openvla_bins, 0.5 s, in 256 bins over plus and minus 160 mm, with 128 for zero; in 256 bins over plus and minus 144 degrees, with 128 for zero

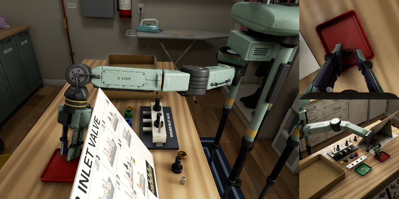R -257 164 613, -20 97 16, -91 -25 33, 28. Base. Camera 1383, 4 -85 -52

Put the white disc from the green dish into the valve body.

128 115 123 128 128 128 62 128 128 128
